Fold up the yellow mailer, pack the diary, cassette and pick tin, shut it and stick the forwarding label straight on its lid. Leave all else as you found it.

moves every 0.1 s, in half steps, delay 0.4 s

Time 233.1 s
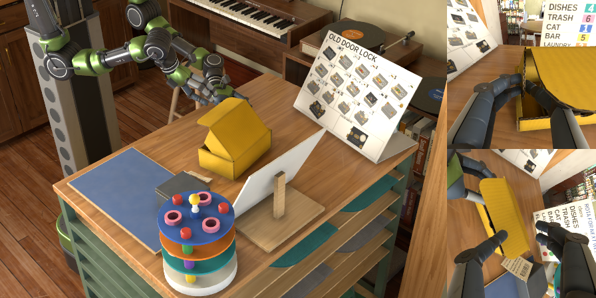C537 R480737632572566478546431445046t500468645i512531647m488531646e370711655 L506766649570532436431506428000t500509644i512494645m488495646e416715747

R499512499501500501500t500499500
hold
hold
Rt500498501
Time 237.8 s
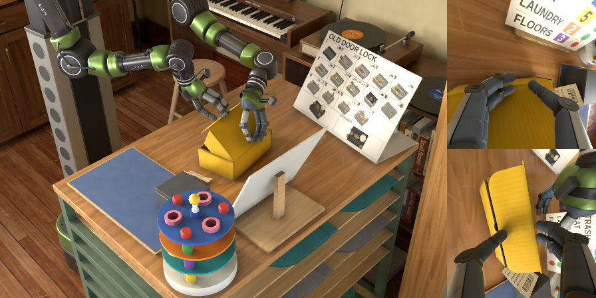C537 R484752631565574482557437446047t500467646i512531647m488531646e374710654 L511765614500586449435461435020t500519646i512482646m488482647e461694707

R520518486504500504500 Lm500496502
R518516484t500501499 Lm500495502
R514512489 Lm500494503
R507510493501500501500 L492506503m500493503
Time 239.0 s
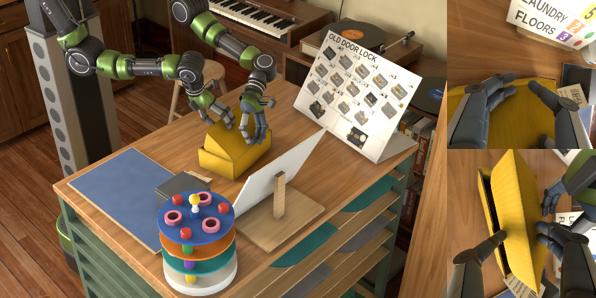C537 R488762628558581487562446443048t500467645i512531647m488532646e383706650 L511766614500586449435462435019t500519646i512482646m488484645e461694707

R464522529
R465532530t500504499m500491499 L487510507m500488504
R468538527t500502500m500493500 L489510506m500487504
R472540526t500496501i500503500m500496500 L489512506m500486504
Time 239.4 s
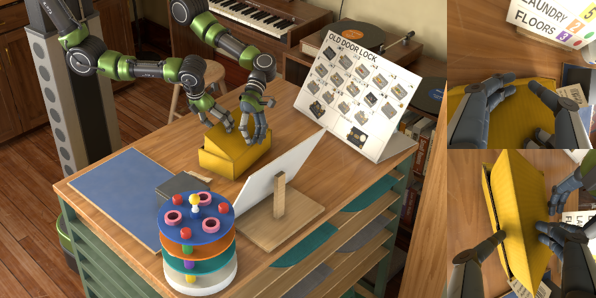C537 R486765629556582488563448442048t500467645i512530646m488535646e382707651 L510766614500586449435461435019t500519646i512482646m488484646e461695707

R479532519i500504501 L490512507
R489524511m500497500 Lm500486503
R496516504m500496500 Lm500485503
R499512501
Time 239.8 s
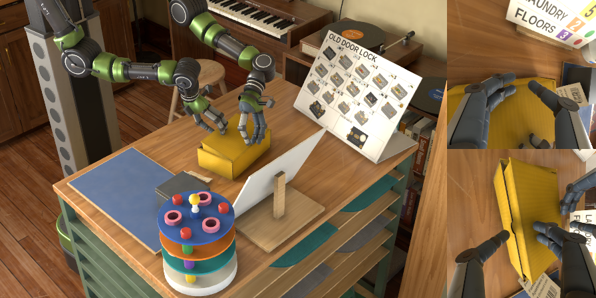C537 R481770634556582488563448442042t500471645i512527646m488533647e377709653 L510766614500586449435462435019t500519646i512482646m488484646e460695708

Rm500495500 Lm500484504
hold
Rm500495499 Lm500484504
Rm500494499 Lm500483504
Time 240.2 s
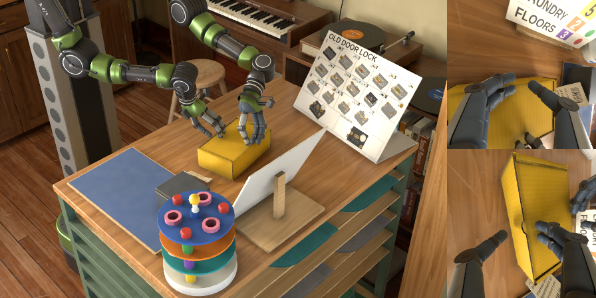C537 R480773635556582488563448442047t500468645i512531647m488533647e376709653 L510767614500586449435461435019t500519646i512482646m488484646e460695708

hold
Rm500493499
R494486503t500505500i500495500m500490500 L497486503501502499500t500503500i500497500m500479504
R485456507499500501500m500488500 L504444499499506496500m500478504
R469436503493496501500t500505500i500494500 L507418501493518485500m500478503
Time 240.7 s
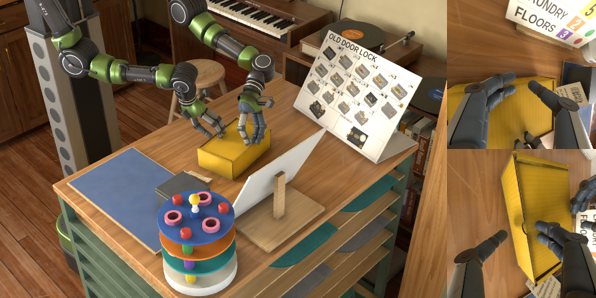C537 R480774635556582488563448442047t500468645i512531647m488533647e376709653 L509767614500586449435461435020t500519646i512482646m488483646e460695708

R450430491482492499500t500505500i500495500 L507412510484534470500m500492500
R435444478472488497500t500505500i500495500 L502432521477548458500m500510498
R429460470466486498500t500503499i500497499m500497499 L497450528474556449500m500515498
R429472464463484498500t500507498i500494498m500494498 L496464530471558447500m500512498
R432480461462484499500t500501500i500499500m500501500 L496472530471560447500
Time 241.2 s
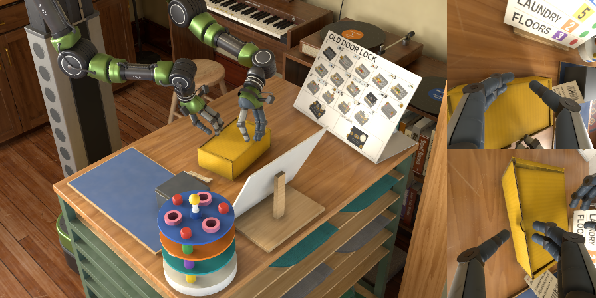C537 R477768635556582487564448444033t500473645i512525647m488522647e372711655 L510759614501585448430463439034t500522646i512479646m488463649e458697710

R433484460460484498500m500502501 L498480531471560447500m500503499
R433484460460484498500 L496482533471560447500
R436488460460484498500 L496482533473560445500
R440492458460484498500 L495482531473560445500
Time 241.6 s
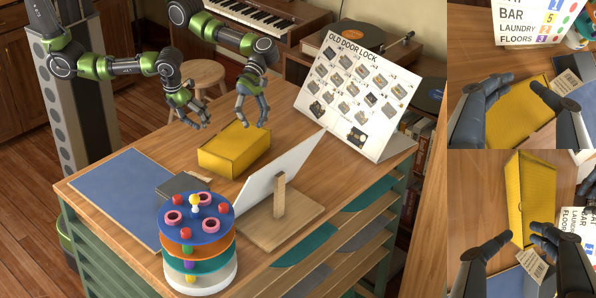C537 R467761630559578478567438460022t500479644i512520646m488518645e361714658 L511751618506576435408479468027t500522646i512479646m488477647e457700714

R447502457460484498500 L496484533473560445500
R456510454460484498500 L498486531471560447500
R468520449460484498500 L498486531471560447500
R480530446463484498500 L498484531471560447500
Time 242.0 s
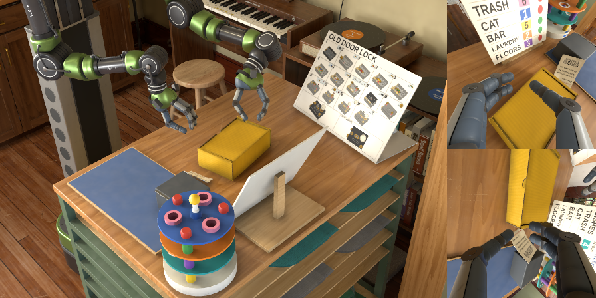C537 R457759623562571467569430480026t500478645i512521647m488521647e349715661 L510748622503563423400506501026t500522646i512479646m488478647e457701717

R488540446463484498500 L496484530473560445500
R494544446463486498500 L496482530471560444500
R497546449463486498500 L496484530471560444500
R498546448466486498500 L499482530471560444500
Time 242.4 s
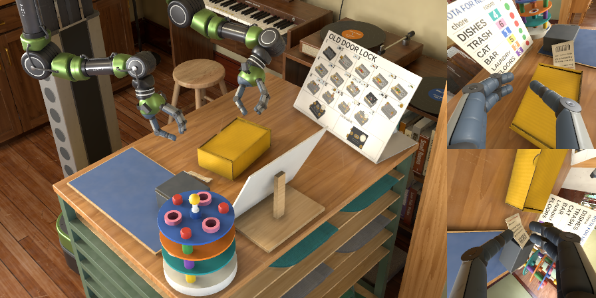C537 R450760615567562459569427502026t500478645i512521647m488521647e341715663 L510745627493551414412537529026t500522646i512479646m488478647e458701718

R498548448466486498500 L499482530473560445500
R499548446466484498500 L497482528473560445500
R500540458470488499500 L497484528473560445500
R498524473482492499500 L497484528473562445500
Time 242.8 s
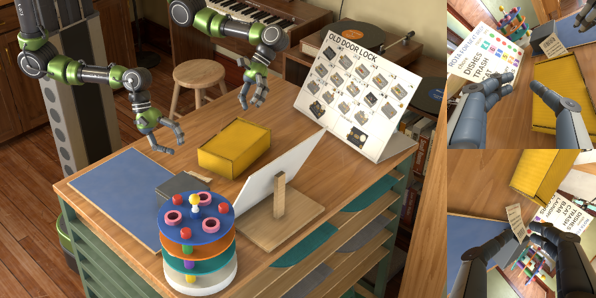C537 R450767606571552453567429522026t500478645i512521647m488521647e340714663 L509742632478541412441567546026t500522646i512479646m488478647e459700719

L497482528473562445500
L496482530473560445500
L497484525475550454500
R499500501 L496490518484532470500
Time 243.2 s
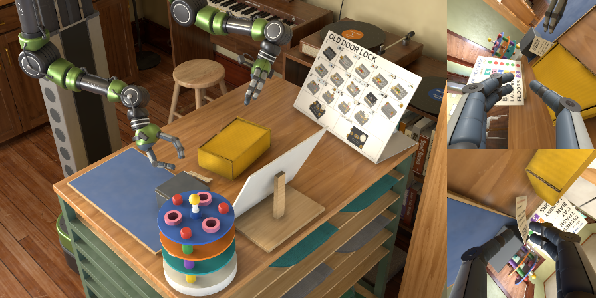C537 R450774598575543450564434539026t500478645i512521647m488521647e342715663 L509740636461537416480586547026t500522646i512479646m488478647e461700720

hold
hold
hold
hold
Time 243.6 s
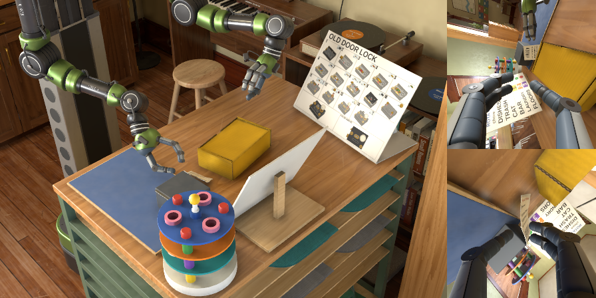C537 R450775597576542450563434541026t500478645i512521647m488521647e342715663 L509737641446539425519592534026t500522646i512479646m488478647e461700721

hold
hold
R506504494497500503500
R515510487494500506500
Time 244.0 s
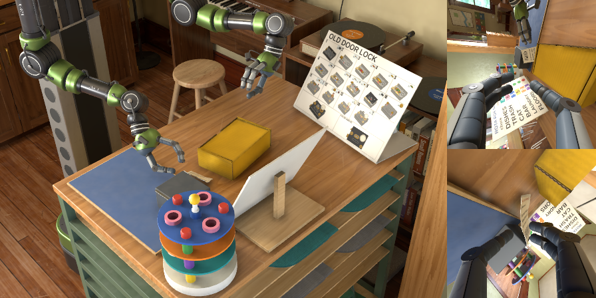C537 R450775597576542450563434541026t500478645i512521647m488521647e342715663 L509737641445539426523592531026t500522646i512479646m488478647e460700721

R522514483493500507500
R527514481494502506500
R530512484496502504500
R531508486
R532508487500502503500
R531506488
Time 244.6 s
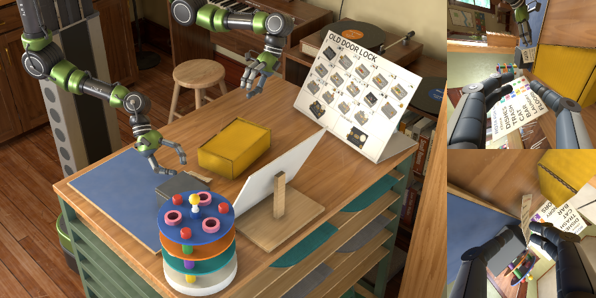C537 R452777595575543449565437543026t500478645i512521647m488521647e346715661 L509737641445539426523592531026t500522646i512479646m488478647e460700721

R523504491 L497498500
hold
hold
hold
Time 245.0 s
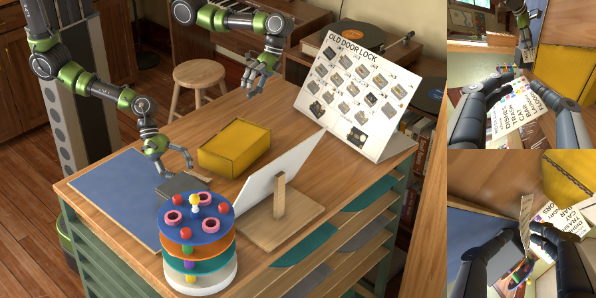C537 R458779593573543448567439543026t500478645i512521647m488521647e353714659 L509737641445539426523592531026t500522646i512479646m488478647e460700721

hold
hold
hold
R500500500
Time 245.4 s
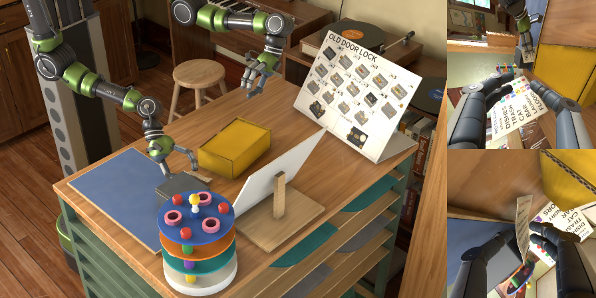C537 R460779592573544448567439542026t500478645i512521647m488521647e355714658 L509737641445539426523592531026t500522646i512479646m488478647e460700721

hold
R500500500
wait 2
Rt500504500i500495500m500495500
hold
Rt500504500i500495500m500495500
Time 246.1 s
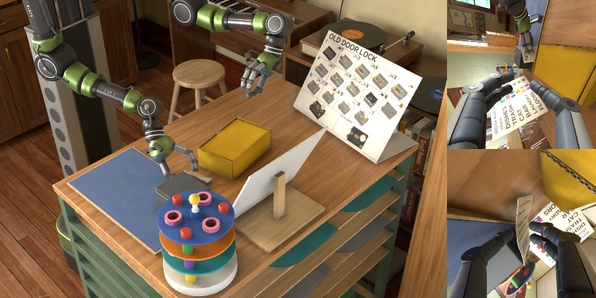C537 R460779592573544448567439542026t500478645i512521647m488521647e355714658 L509737641445539426523592531026t500522646i512479646m488478647e460700721

Rt500504500i500495500m500495500
Rt500504500i500495500m500495500
Rt500504500i500495500m500495500
Rt500504500i500495500m500495500
Rt500504500i500495500m500495500
Rt500504500i500495500m500494500
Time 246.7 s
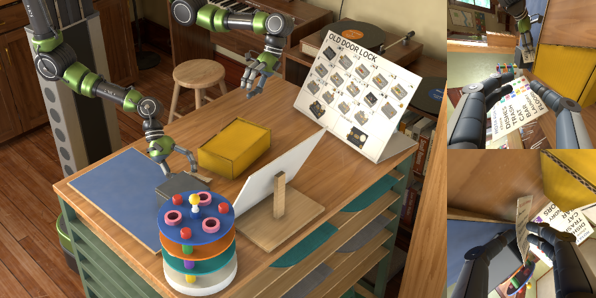C537 R460779592573544448567439542014t500483645i512514647m488515647e355714658 L509737641445539426523592531026t500522646i512479646m488478647e460700721

Rt500504501i500495500m500495500
Rt500504501
Rt500505500
Rt500503498i500497498m500496498
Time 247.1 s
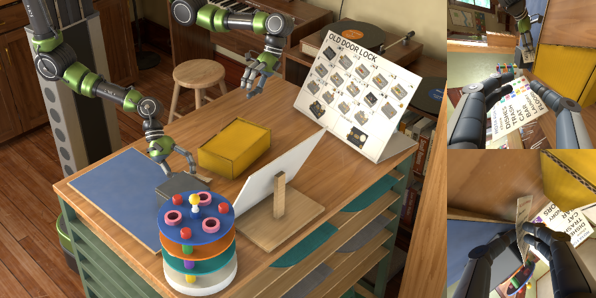C537 R460779592573544448567439542003t500488645i512509647m488509647e355714658 L509737641445539426523592531026t500522646i512479646m488478647e460700721

Rt500505496i500494497m500493497
Rt500508495i500492496m500491496
Ri500493497m500493497
R497500500499498499500
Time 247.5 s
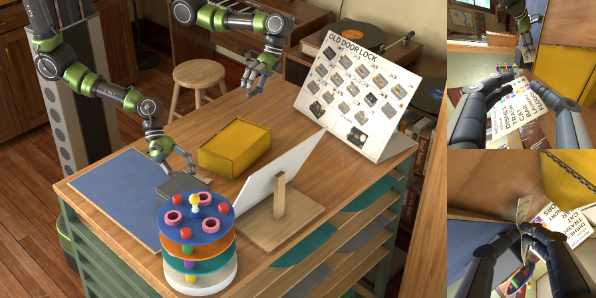C537 R460779592573544448567439542000t500491647i512507648m488507648e355714658 L509737641445539426523592531026t500522646i512479646m488478647e460700721

R497500500499494493500
R497500500497490489500
R497498500496486484500
R497498500497486483500
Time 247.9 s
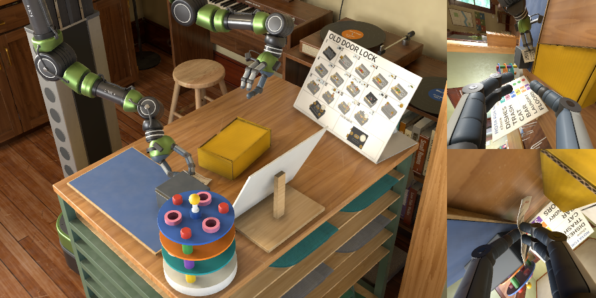C537 R460779592573544448567439542000t500491645i512505646m488505647e355714658 L509737641445539426523592531026t500522646i512479646m488478647e460700721

R496498501497484483500
R496500501497486483500
R496500501497486483500
R497498500497488486500
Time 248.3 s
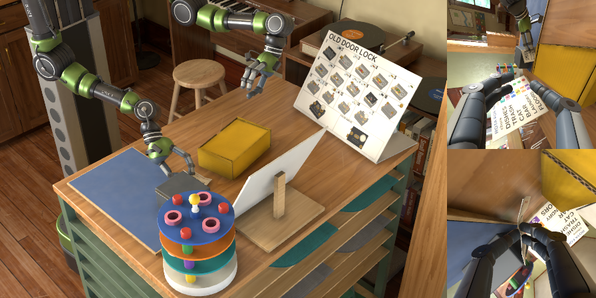C537 R460779592578539451561436547000t500491645i512505646m488505647e353714659 L509737641445539426523592531026t500522646i512479646m488478647e460700721

R497498500
R497494503500496494500
R499484504503500494500
R499474507506502494500
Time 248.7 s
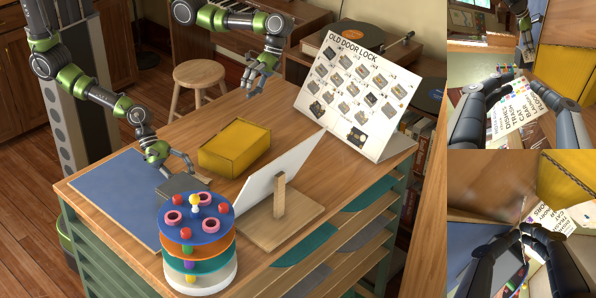C537 R460779592585530457551431552000t500491645i512505646m488505647e350715659 L509737641445539426523592531026t500522646i512479646m488478647e460700721

R499466507507502493500
R499460507511504489500
R499452507515506484500
R499442507521510479500
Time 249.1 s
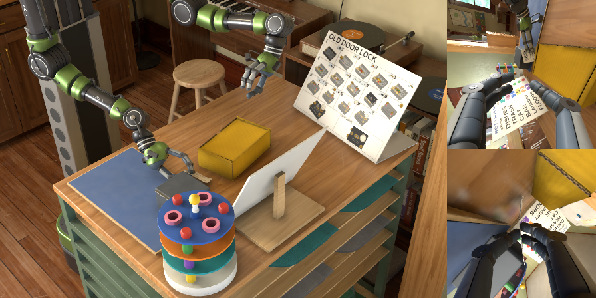C537 R460778592587527459547429553000t500491645i512505646m488505647e349715660 L509737641445539426523592531026t500522646i512479646m488478647e460700721

R499434510525512474500
R500426511529514470500
R502424513532514467500
R507426518531514466500
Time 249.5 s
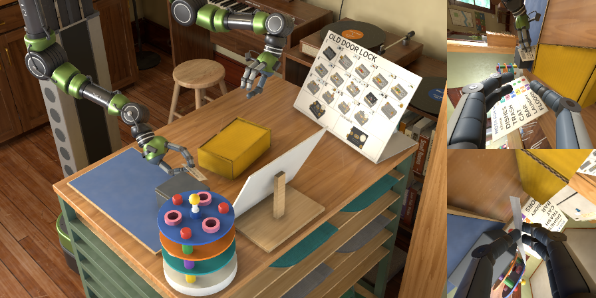C537 R460771593588525458544423547000t500491645i512505646m488505647e346715662 L509737641445539426523592531026t500522646i512479646m488478647e460700721

R513432524531514466500
R524440535531514466500
R537450548532514467500t500507498m500493497
R550462560532514467500
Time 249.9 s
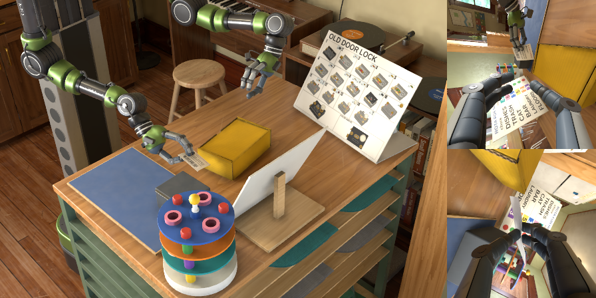C537 R461760595588517455533411530000t500491645i512505646m488505647e342715663 L509737641445539426523592531026t500522646i512479646m488478647e460700721

R562470574534514466500
R569478581534514466500
R575480587534512466500
R577482587532512467500
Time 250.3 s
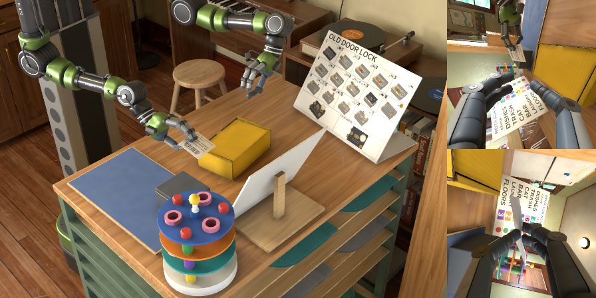C537 R465751600586510450518402512000t500491645i512505646m488505647e341715663 L509737641445539426523592531026t500522646i512479646m488478647e460700721

R576482588532512467500
R563484573527512473500
R539488549
hold
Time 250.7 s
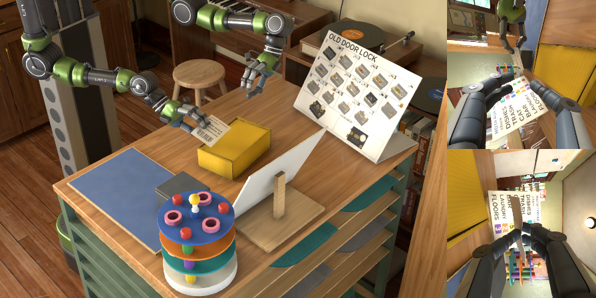C537 R476747613583503444499400493000t500492645i512505646m488505647e347715661 L509737641445539426523592531026t500522646i512479646m488478647e460700721

R501498507503500497500
hold
R497500500
L497500500499500501500
